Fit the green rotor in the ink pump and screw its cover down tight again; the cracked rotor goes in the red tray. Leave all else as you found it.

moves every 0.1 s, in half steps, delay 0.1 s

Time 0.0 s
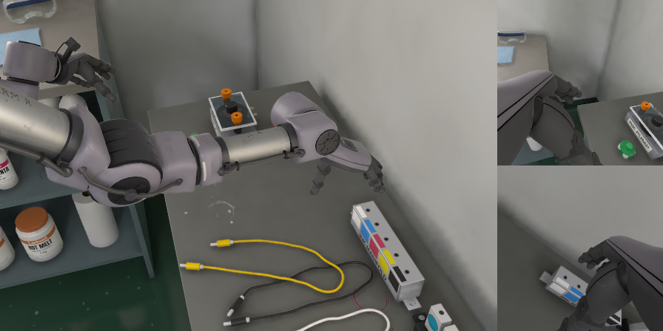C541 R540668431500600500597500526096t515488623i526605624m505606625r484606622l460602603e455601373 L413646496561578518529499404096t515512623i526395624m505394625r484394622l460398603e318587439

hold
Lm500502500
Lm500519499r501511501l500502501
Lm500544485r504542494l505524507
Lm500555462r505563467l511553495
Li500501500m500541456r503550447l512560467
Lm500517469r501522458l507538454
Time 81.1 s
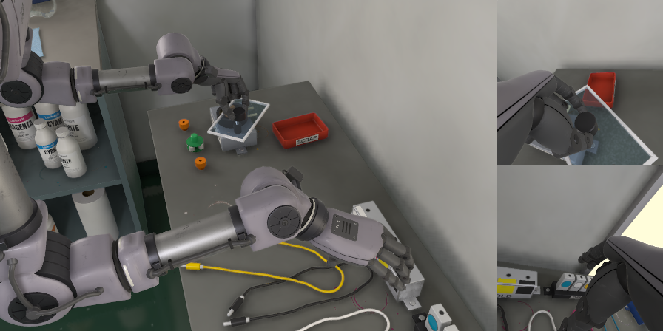C541 R542661377529595506593473476096t515488623i526605624m505606625r484606622l460602603e431619342 L486671499524595480436500423014t514473624i522433625m505455563r488458556l472460551e384617456

L529514413498566500500
L522542433498550500500
L514576454498534500500
L507594478498518500500
L502598492
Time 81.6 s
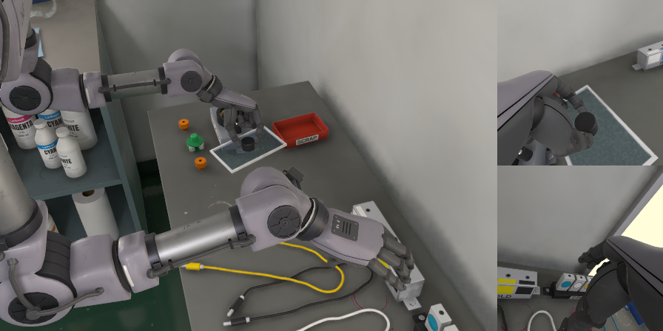C541 R542661377529595506593473476096t515488623i526605624m505606625r484606622l460602603e431619342 L491680479512595471407500463014t514473624i522433625m505455563r488458556l472460551e391618452

L500582500
L498564500
L500542500
L500526500
hold
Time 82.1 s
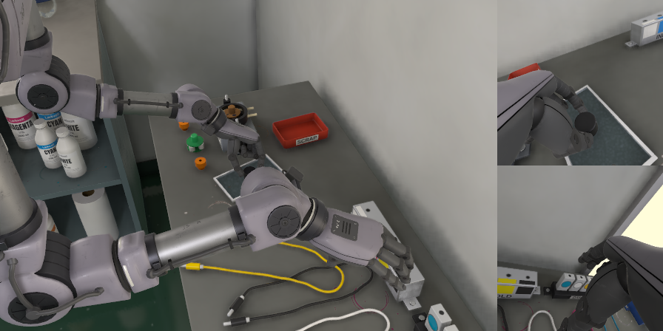C541 R542661377529595506593473476096t515488623i526605624m505606625r484606622l460602603e431619342 L492700478511595470406500466014t514473624i522433625m505455563r488458556l472460551e398619454

hold
L500502500
hold
hold
Lt503487497i499514496
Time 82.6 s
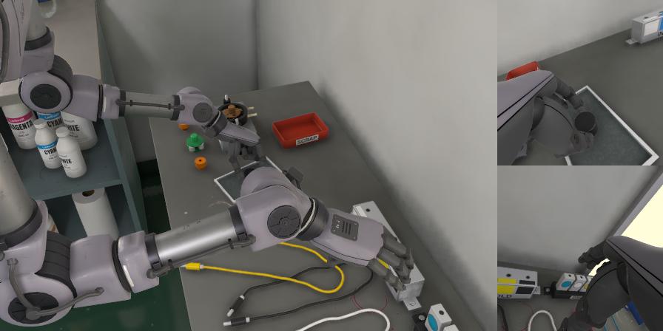C541 R542661377529595506593473476096t515488623i526605624m505606625r484606622l460602603e431619341 L492701478511595470406500466014t515473624i522433625m505455563r488458556l472460551e398619454

Lt501495499i500505499
Lt500501500i500499500
hold
Lt500501500
Lt500501500i500499500
Lt500503500i500498500
Lt500504500i500496500
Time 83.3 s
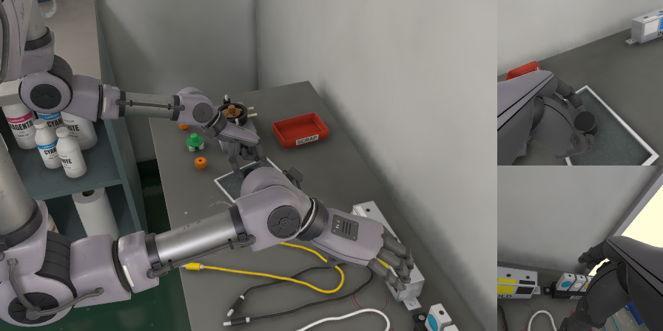C541 R542661377529595506593473476096t515488623i526605624m505606625r484606622l460602603e431619341 L492701478511595470406500466018t514476624i522430626m505455563r488458556l472460551e398619454

Li500497500m500501502r500501502l500501501
L500500500i500499500m500501505r500501505l500501504
L500498500m500502507r500502506l501502506
L500480500m500501507r500502506l501502505
L500456500m500500506r500501505l500501504
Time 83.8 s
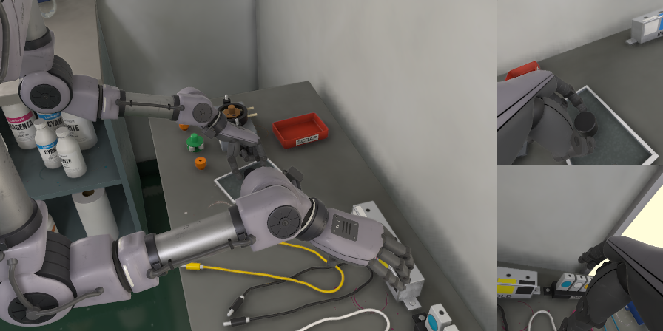C541 R542661377529595506593473476096t515488623i526605624m505606625r484606622l460602603e431619341 L492701478511595470406500466022t514479624i523428626m505457569r489459561l473462556e398619454

L498428500500498500500t501500500l500500503
L498408504500496500500
L493410522500480500500m500500501r500500501
L487424542500458500500
L480454557500442500500
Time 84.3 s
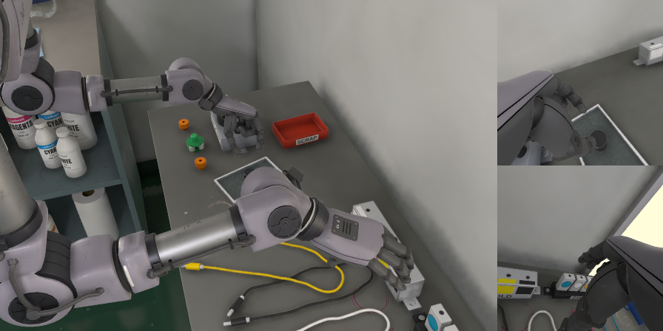C541 R542661377529595506593473476096t515488623i526605624m505606625r484606622l460602603e431619341 L491680481514595471410500456022t515479624i523428626m505457574r489460566l473462559e391618452

L480484565500434500500
L480498569500428500500
L480502567500428500500
L480504569502428500500
L479502571502426502500
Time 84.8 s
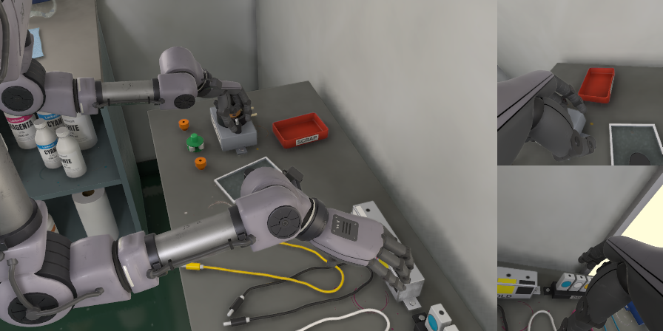C541 R542661377529595506593473476096t515488623i526605624m505606625r484606622l460602603e431619341 L486676499528595484453499412022t515479624i523428626m505457574r489460566l473462559e387618451

L480502569502428502500
L482502567502428502500
L482502567500428502500
L484504567500430502500
L484518557502442502500
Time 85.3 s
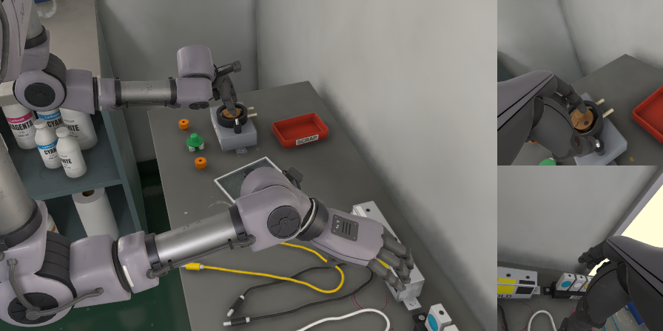C541 R542661377529595506593473476096t515488623i526605624m505606625r484606622l460602603e431619341 L481676518531595504516499401022t515479624i523428626m505457574r489460566l473462559e395619456

L488536544502454502500
L493544524500472502500
L498538510
L498524502
hold
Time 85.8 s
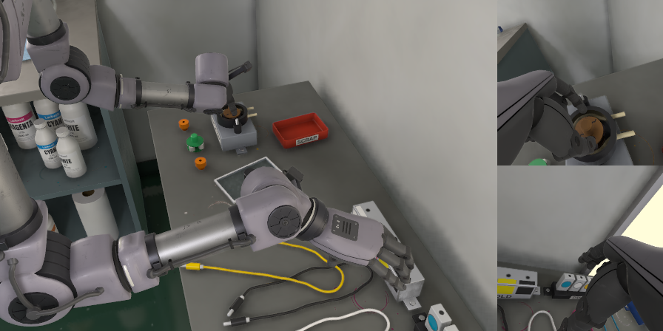C541 R542661377529595506593473476096t515488623i526605624m505606625r484606622l460602603e431619341 L479685526528595513543500410022t515479624i523428626m505457574r489460566l473462559e405619462

hold
hold
Lt500499500i500502500
Lt500495500i500505500
Li500505500
Lt500496500i500505500
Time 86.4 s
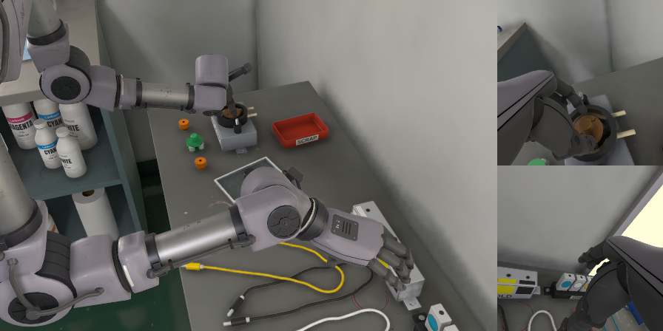C541 R542661377529595506593473476096t515488623i526605624m505606625r484606622l460602603e431619341 L479685526528595513543500410018t515477624i522431626m505457574r489460566l473462559e405619462

Lt500496500i500505500
Lt500496500i500505500
Lt500496500i500506500
Lt500496500i500506500
Lt500501500i500506500
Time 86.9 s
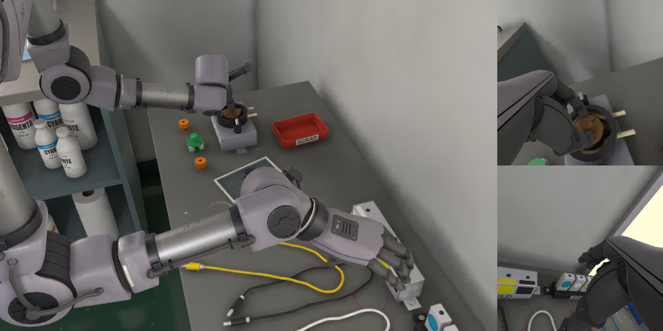C541 R542661377529595506593473476096t515488623i526605624m505606625r484606622l460602603e431619341 L479685526528595513543500410008t515471624i522439626m505457574r489460566l473462559e405619462

hold
Lt500491498i499509497m500500499r500500499
Lt502481494i499517492m500500497r500500497l500500498
Lt501483495i499515493
Li499515494m500500497r500500497l500500497
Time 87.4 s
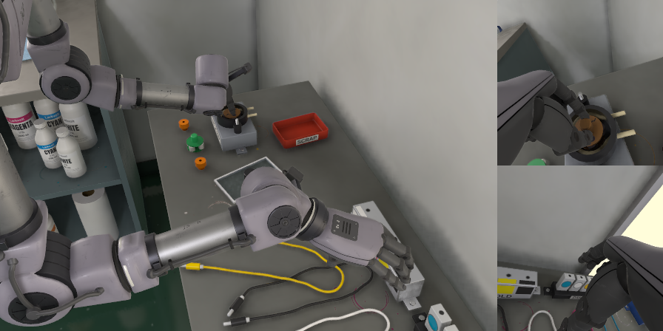C541 R542661377529595506593473476096t515488623i526605624m505606625r484606622l460602603e431619341 L479685526528595513543500410005t515470624i521443625m505457572r489460564l473462558e405619462

Li499516494m500500497r500500497
Lt503485496m500500497l500500498
Lt503484496i499517493m500500497r500500497l500500498
Lm500500497l500500498
Lt503483495i499518492m500500497r500499497l500499498
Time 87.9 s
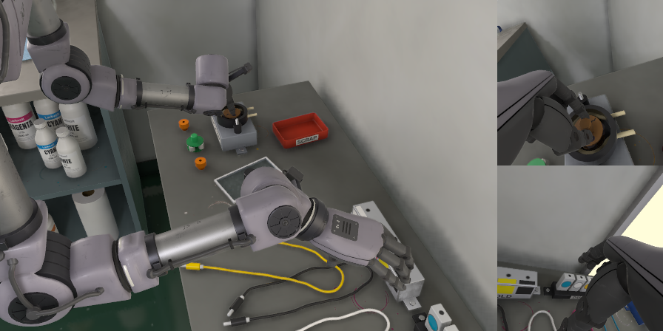C541 R542661377529595506593473476096t515488623i526605624m505606625r484606622l460602603e431619341 L479685526528595513543500410005t514469624i521442626m505456568r489460560l473462555e406619462

L500500498500492500500t503482494m500500497l500499498
L500498498500484500500i498519492m500500497r500499498l500499498
L502494498500480500500m500499498r500499499l500499498
L502490500500484500500t504479493i498522490r500499499
L502484500502490500500t505477492i498524488m500499499r500498499l500499499
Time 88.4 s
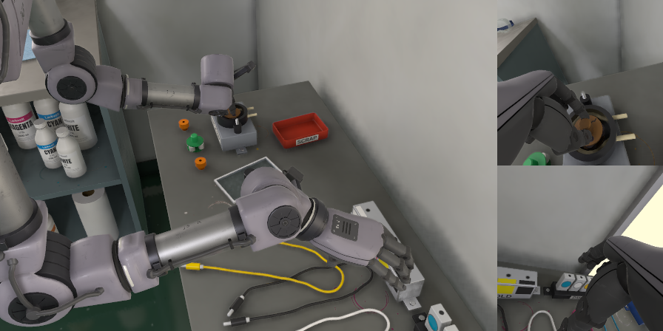C541 R542661377529595506593473476096t515488623i526605624m505606625r484606622l460602603e431619341 L479685526526595516553499415005t513469624i521442626m505456563r488459557l472461552e408619461

L502480502t506475491i498526487
L500474502i498525487
L500466502
L500458502
L504454502
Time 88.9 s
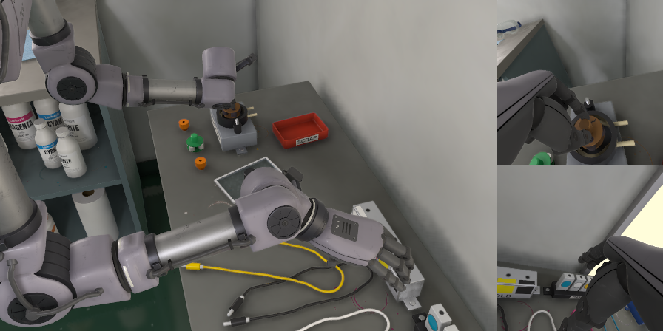C541 R542661377529595506593473476096t515488623i526605624m505606625r484606622l460602603e431619341 L479679526526595517555500417005t513469624i521443625m505455563r488457556l472460551e409619461

L522458497498508500500
L550462492498518500500t507474490i498524488
L580474491500528500500
L596490489502534500500
L605498488500538500500
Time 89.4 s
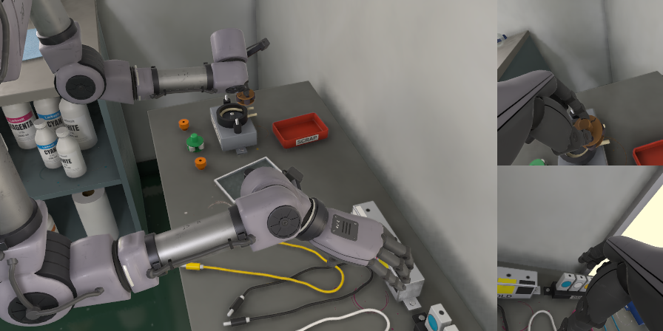C541 R542661377529595506593473476096t515488623i526605624m505606625r484606622l460602603e431619342 L492669525528595513542500409005t513469624i521443625m505455563r488457556l472460551e413618461

L607502488500538500500
L607508488500538500500
L598518490500536498500
L574546491500528498500t508474490
L540572495500516500500
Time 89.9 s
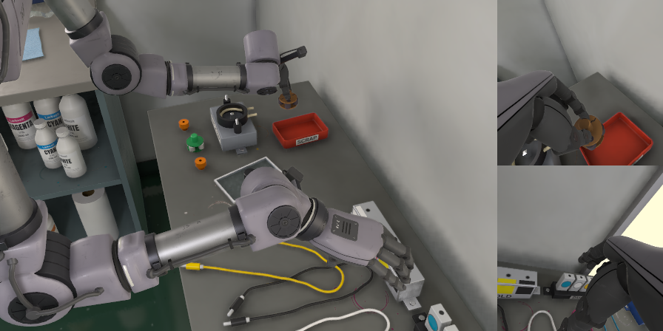C541 R542661377529595506593473476096t515488623i526605624m505606625r484606622l460602603e431619342 L519672521531595503510500400005t513469624i521443625m505455563r488457556l472460551e431614461

L514574497
L502554500
L498530500
L498510500
hold
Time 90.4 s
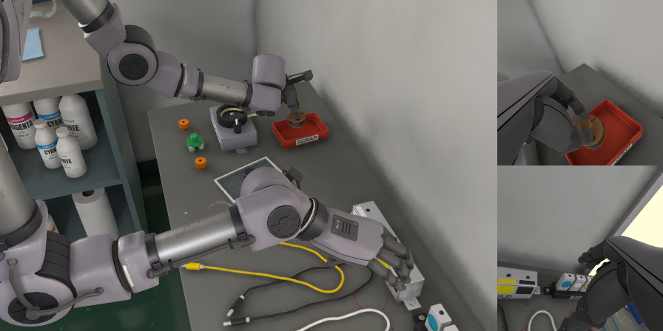C541 R542661377529595506593473476096t515488623i526605624m505606625r484606622l460602603e431619342 L522686521530595502505500400005t515469624i521443625m505455563r488457556l472460551e439611464

hold
L500516500
L500534500
L500538500
L500536500500500498500
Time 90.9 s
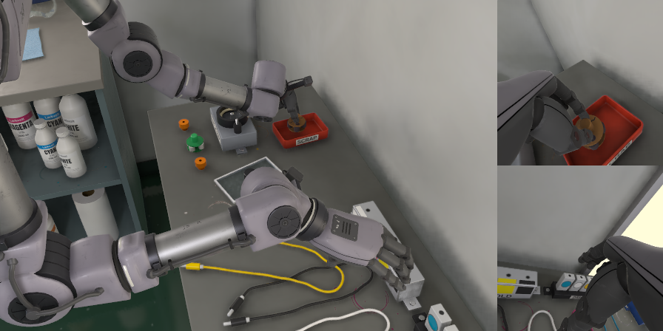C541 R542661377529595506593473476096t515488623i526605624m505606625r484606622l460602603e431619341 L522690521531595502505500400005t515469624i521443625m505455563r488457556l472460551e441610465

L500528500
L498518500
L500508502
hold
hold
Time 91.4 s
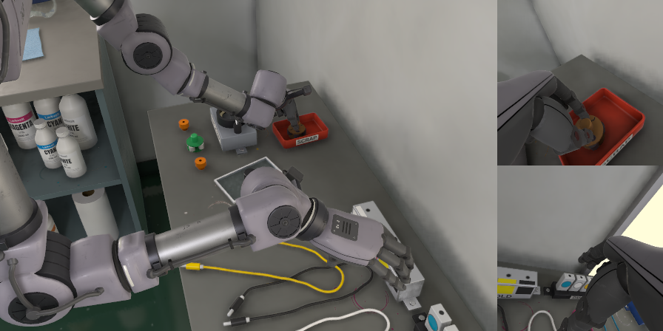C541 R542661377529595506593473476096t515488623i526605624m505606625r484606622l460602603e431619341 L522696521531595502505500400005t516469624i521443625m505455563r488457556l472460551e446607467

hold
Lt503486496i499512495
Lt499500500i500501500
Lt500501500i500499500
Lt500501500
Lt500501500
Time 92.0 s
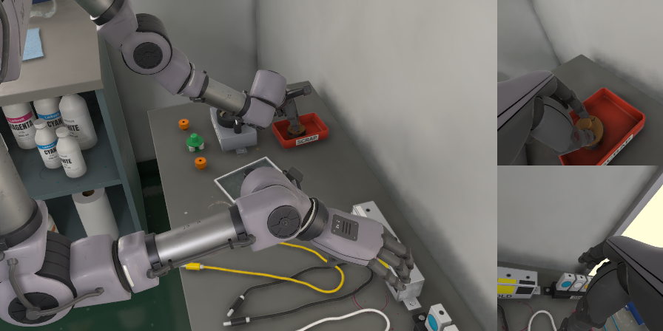C541 R542661377529595506593473476096t515488623i526605624m505606625r484606622l460602603e431619341 L522696521531595502505500400008t515471625i521441626m505455563r488457556l472460551e446607467

Li500500499
Lt500504500i500495500m500500501
Lt500508499i501489499m500501505r500502504l500501504
Li501489500m500502507r500501505
Lt500503500i501494500m500502508r500501505l500501505
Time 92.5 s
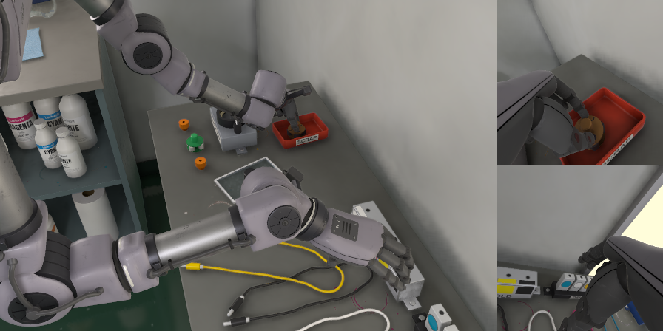C541 R542661377529595506593473476096t515488623i526605624m505606625r484606622l460602603e431619341 L522696521531595502505500400014t515475625i522436625m505456564r488457557l472460552e446607467

Lt500499500m500500506r500501505l500501504
Lm500499504r500501505l500501504
Lr500501504
hold
L500488500m500500501
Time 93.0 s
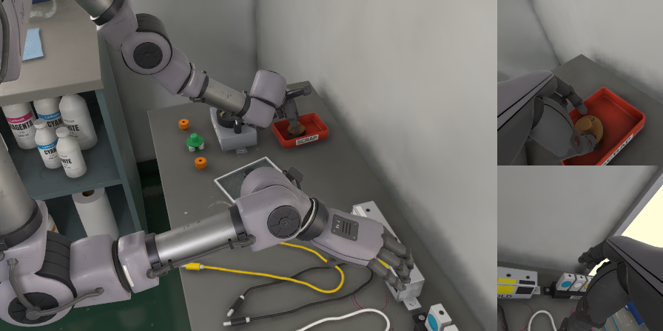C541 R542661377529595506593473476096t515488623i526605624m505606625r484606622l460602603e431619341 L522696521531595502505500400019t515477624i523430625m505456573r489459565l473462559e446607467

L502468500
L496444498500498500500
L486422498500494502500
L460422491500486502500
L431444484500474502500
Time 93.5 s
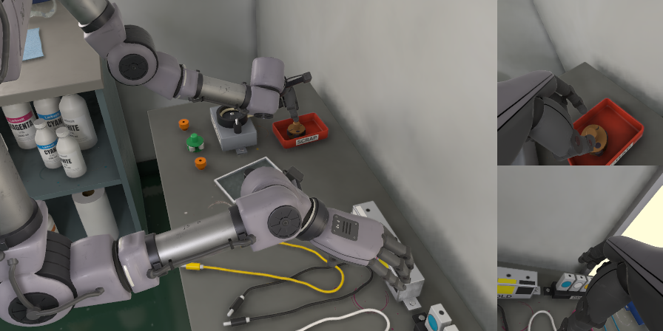C541 R542661377529595506593473476096t515488623i526605624m505606625r484606622l460602603e431619341 L521684521531595502507500400019t515477624i523430625m505456574r489460566l473462559e438612463

L407472477500464502500
L399490476500460502500
L395498476500458502500
L395504476498458504500
L397504476498458504500
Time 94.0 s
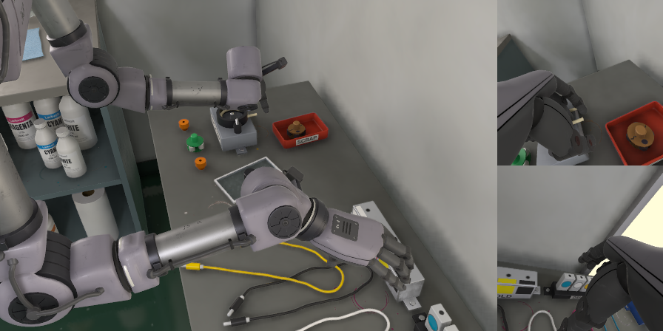C541 R542661377529595506593473476096t515488623i526605624m505606625r484606622l460602603e431619341 L498676516528595511537500407019t515477624i523430625m505456574r489460566l473462559e420618454

L395502478500456504500
L393502476500456504500
L397502476500458502500
L399502478498458502500
L401502478498460502500
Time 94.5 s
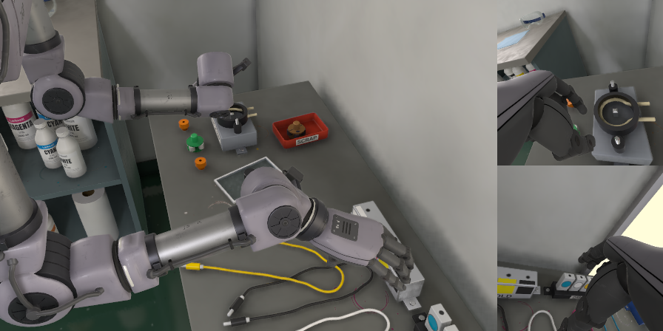C541 R542661377529595506593473476096t515488623i526605624m505606625r484606622l460602603e431619341 L470676510520596519569499428019t515477624i523430625m505456574r489460566l473462559e404619448

L419504483500468502500
L446512488500478502500
L474514495500488502500
L490508500
L498502500500498502500
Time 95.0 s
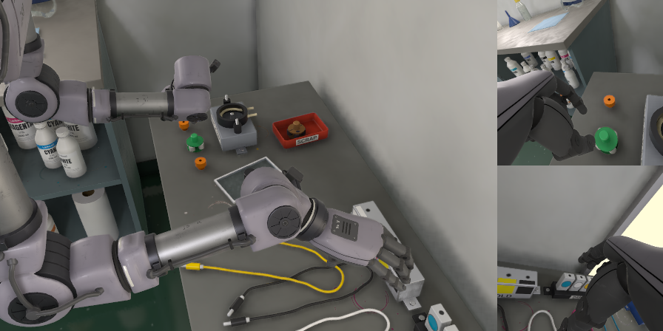C541 R542661377529595506593473476096t515488623i526605624m505606625r484606622l460602603e431619341 L452678506515596522585499447019t515477624i523430625m505456574r489460566l473462559e395618446

hold
hold
L502516504
L504532508
L506542510
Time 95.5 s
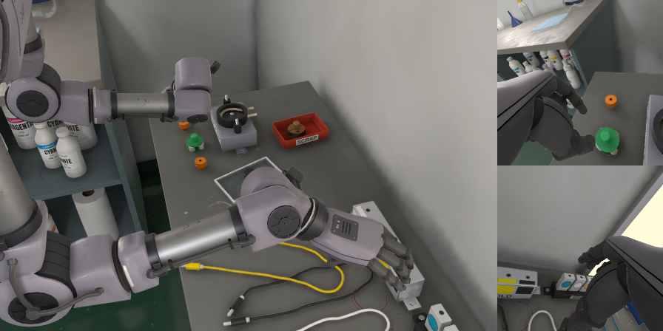C541 R542661377529595506593473476096t515488623i526605624m505606625r484606622l460602603e431619341 L451680506514597522585500448019t515477624i523430625m505456574r489460566l473462559e395619447

L506546512
L506552512
L506550510
L506540508
L504530508
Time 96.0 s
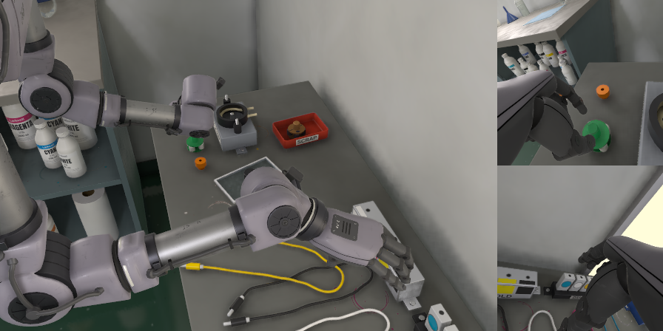C541 R542661377529595506593473476096t515488623i526605624m505606625r484606622l460602603e431619342 L453692509513597522585500448019t515477624i523430625m505456574r489460566l473462559e400619451

L502516504
hold
L502500500
hold
Li500501500
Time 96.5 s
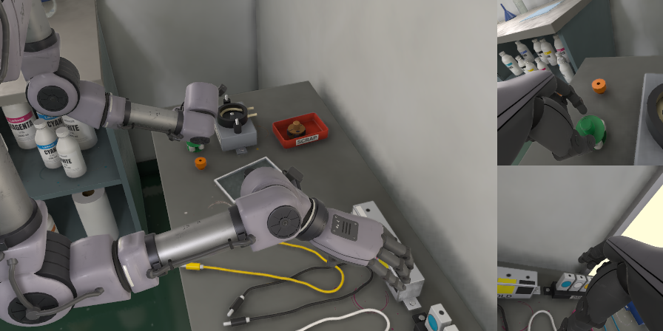C541 R542661377529595506593473476096t515488623i526605624m505606625r484606622l460602603e431619341 L453697510513597522585500448019t515477624i523430625m505456574r489460566l473462559e402619452

Lt500496500i500504500
hold
Li500504500
Lt500497500i500504500
Lt500497500i500504500
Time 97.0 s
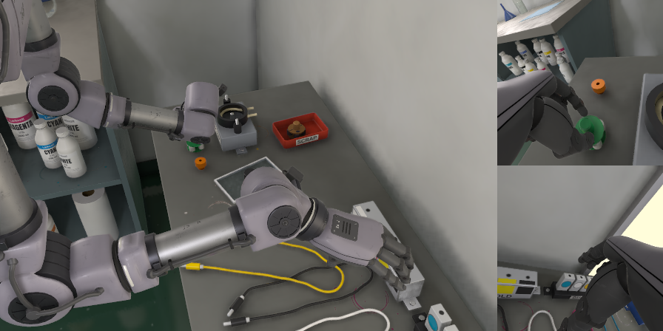C541 R542661377529595506593473476096t515488623i526605624m505606625r484606622l460602603e431619341 L454697510514597522585500448013t516473624i522434625m505456574r489460566l473462559e403619452

Lt500497500i500504500
Lt500497500i500504500
Lt500497500i500504500
Lt499497500i499505500
Li500503499
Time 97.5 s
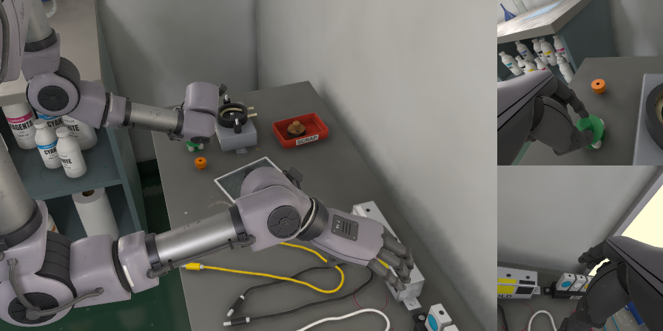C541 R542661377529595506593473476096t515488623i526605624m505606625r484606622l460602603e431619341 L454697510514597522585500448007t515470624i522440626m505456574r489460566l473462559e403619452

Lt501490497i499510496m500500498r500500498l500500499
Lt503482494i499517492m500500497r500500497l500500497
Lt503479493i498519492m500500497
L500496500i498519492m500500497r500500497
L500478500t504480493m500500497r500500497l500500498
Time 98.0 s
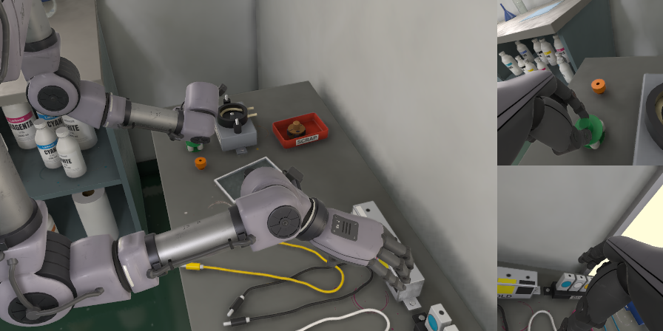C541 R542661377529595506593473476096t515488623i526605624m505606625r484606622l460602603e431619341 L454696510514597522585500448004t513468624i521442625m505456571r489460563l473462556e403619452

L500458500t505480493m500500497l500500498
L500432500m500500497r500500497l500500498
L500412502498502500500m500500497l500499498
L512404508498512500500
L525410519500524500500t506480493i498520491m500500497r500499498l500499498
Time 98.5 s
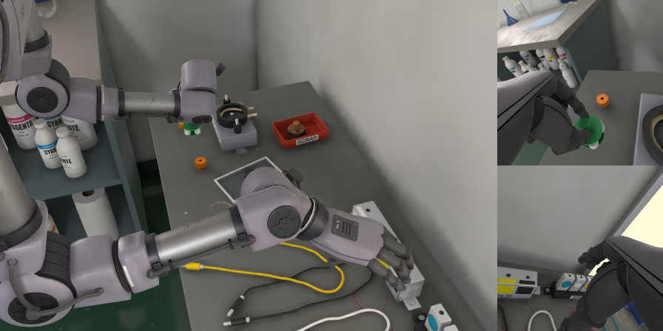C541 R542661377529595506593473476096t515488623i526605624m505606625r484606622l460602603e431619341 L454680511514597521584499446003t513467624i521442625m505456566r489460558l473461553e398619451

L549438534502542500500
L564472546502558500500
L574492553500568500500t506480493m500499498r500499499l500499499
L572500553500568500500
L566514546500562500500
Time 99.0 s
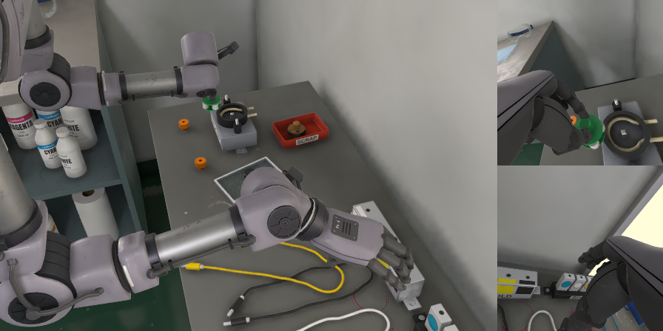C541 R542661377529595506593473476096t515488623i526605624m505606625r484606622l460602603e431619341 L469669521522597513551500414004t514468624i521442625m505456563r488458556l472460551e397619457

L553528538500550498500
L533538523500530498500
L512540508
L502528498500502498500
hold
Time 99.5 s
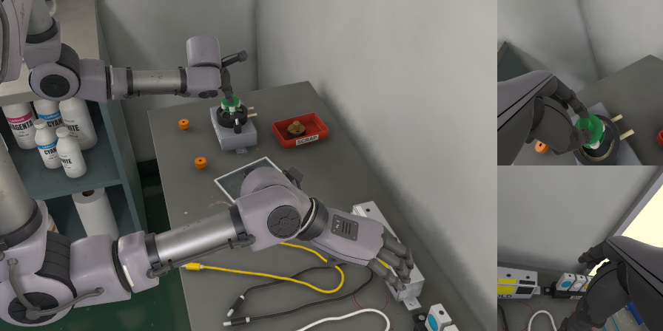C541 R542661377529595506593473476096t515488623i526605624m505606625r484606622l460602603e431619341 L479677527525597506523500403004t514468624i521442625m505455562r488458556l472460551e400618464

hold
hold
hold
L500500498498494500500
L502502498498490500500
L504506498498494500500
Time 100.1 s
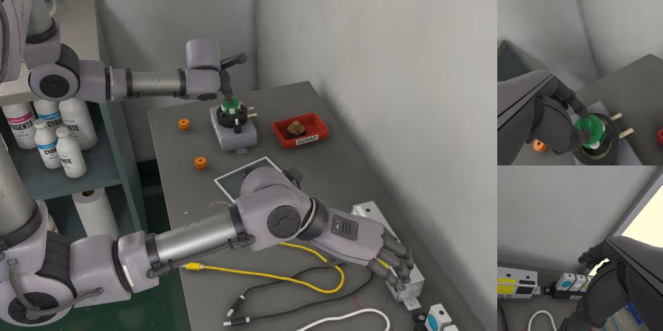C541 R542661377529595506593473476096t515488623i526605624m505606625r484606622l460602603e431619341 L479678527526597506525499403004t514468624i521442625m505455562r488458556l472460551e400619464

L502510498498502500500
L498510500500506500500t507480493r500499499
L498512502500506500500
L498510500500510500500
L500508500500524500500
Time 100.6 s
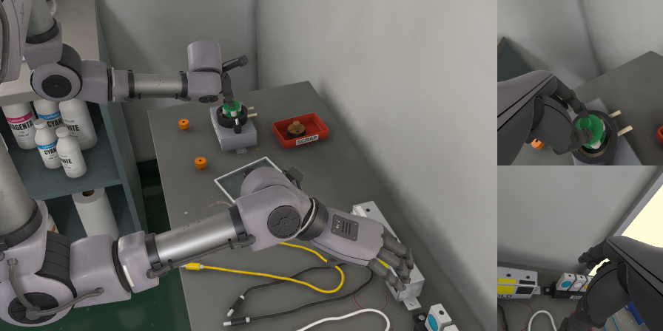C541 R542661377529595506593473476096t515488623i526605624m505606625r484606622l460602603e431619341 L479680526526597504524498403004t516468624i521442625m505455562r488457555l472460551e400619464

L498506500500522500500
L498506500500498500500
L498508496500472500500
L498510494500460500500
L496512494500470500500
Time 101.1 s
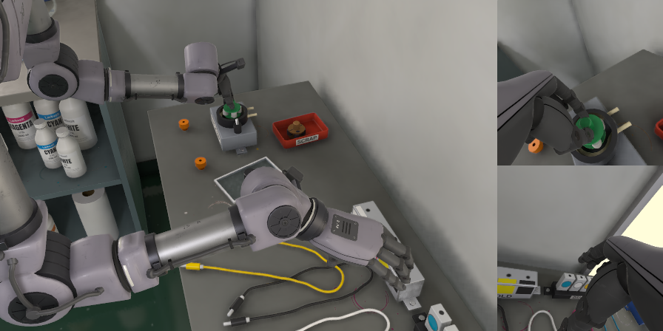C541 R542661377529595506593473476096t515488623i526605624m505606625r484606622l460602603e431619341 L479681526526596504522498402005t517468624i521442625m505455562r488457555l472460551e400618464

L494514496500502502500
L492516496498528502500
L492518496498538502500t503480493
L492518496500526500500
L498510496500498500500
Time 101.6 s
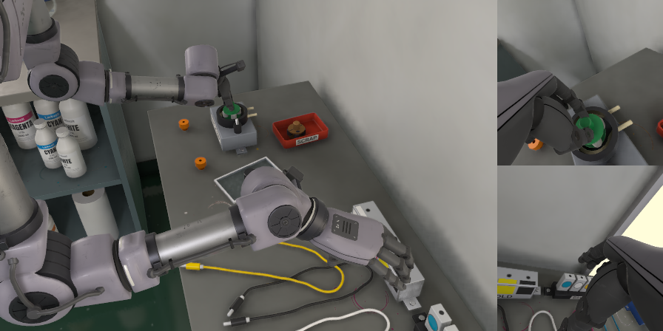C541 R542661377529595506593473476096t515488623i526605624m505606625r484606622l460602603e431619341 L478682526526597504520498402005t517468624i521442625m505455562r488457555l472460551e398618464

L498510494498472500500
L498510492498460500500
L498510494500470502500
L498512496500496502500
L496512498498514502500
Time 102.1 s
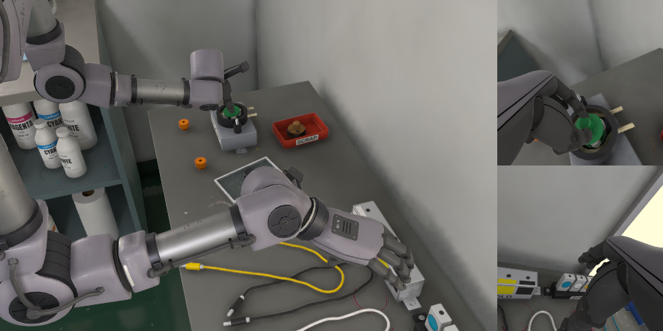C541 R542661377529595506593473476096t515488623i526605624m505606625r484606622l460602603e431619342 L479684526526596507532498405004t515468624i521442625m505455562r488457555l472460551e403619463

L494512498498512500500
L496508496
hold
hold
L498508496
L500510498
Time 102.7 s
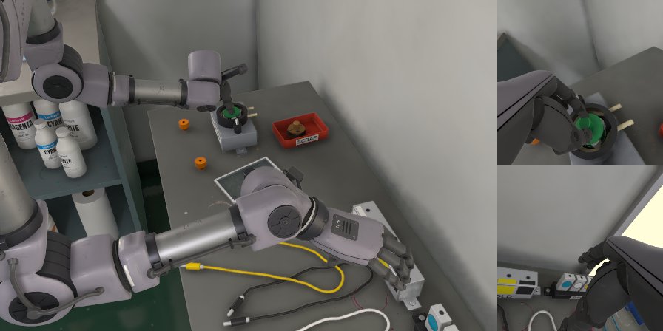C541 R542661377529595506593473476096t515488623i526605624m505606625r484606622l460602603e431619341 L478685526526596506527498404004t515468624i521442625m505455562r488457555l472460551e401619463

L500514500
L498514498
L496516496
L494520494
L494522494
